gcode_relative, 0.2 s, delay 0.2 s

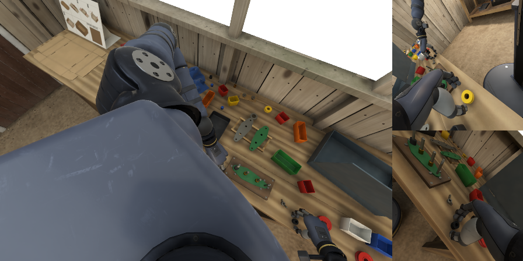R 403 -238 867, 0 0 -100, 65 76 0, 30, tips 15 24 125, 24 69 125, 6 70 125, -10 40 66, -22 39 59. L 212 141 912, 0 0 -100, -17 98 0, 50, tips 15 -14 125, 24 -79 125, 6 -79 126, -10 -40 66, -21 -40 59. Base. Head 62 66. Camera 78 52 1587, 19 36 -91, 88 -47 0

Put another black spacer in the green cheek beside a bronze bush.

T1 G91 G1 X0.0 Y0.0 Z0.0 A0.0 B0.0 C0.0 S29.8
T2 G91 G1 X0.5 Y0.0 Z-0.3 A0.2 B-0.1 C-0.1 S49.8
